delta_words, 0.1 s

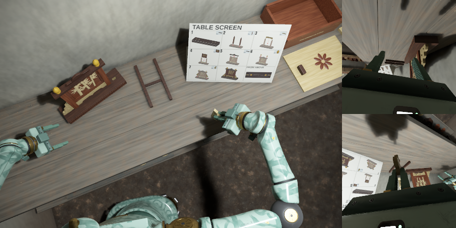R 186 1022 270, -56 76 34, -52 -1 -85, 9. L -476 1098 207, 52 74 42, -51 -13 85, 74. Base. Camera 1212, 0 96 26, 100 0 0

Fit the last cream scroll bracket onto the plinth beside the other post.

R right 0 close 9 L left 23 down 18 away 18 tipnear 4 ccw 6 tipright 6 open 36 B500500500
